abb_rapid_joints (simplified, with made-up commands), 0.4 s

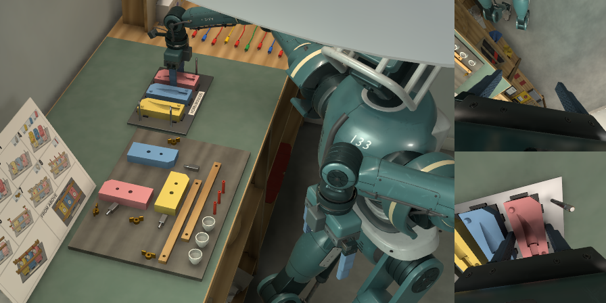R joints 76 100 -99 60 -76 71 -2, 218 -743 34, 0 0 -100, -64 -77 0, 63. L joints -10 129 39 116 -45 92 -135, 323 263 345, 0 0 -100, 0 100 0, 110. Torso joints 403. Base. Camera 879 947 1336, -34 -67 -66, -91 42 4
T_ROB_R: MoveAbsJ [76.1,99.7,-99.2,60.4,-76.2,71.4,-2.2], v10, fine, tool0;
T_ROB_R: g_MoveTo 62.7;
T_ROB_L: MoveAbsJ [-9.8,128.8,39.1,116.5,-44.7,92.2,-135.5], v10, fine, tool0;
T_ROB_L: g_MoveTo 110.0;
Set_torso [403.4];
Set_base [0.0,0.0,0.0];

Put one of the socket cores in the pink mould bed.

T_ROB_R: MoveAbsJ [78.8,101.9,-93.7,68.6,-82.4,77.2,2.5], v150, fine, tool0;
T_ROB_R: g_MoveTo 27.4;
T_ROB_L: MoveAbsJ [-9.8,129.0,39.2,116.1,-44.5,92.6,-135.6], v10, fine, tool0;
Set_torso [401.1];
Set_base [-0.1,-0.1,0.0];
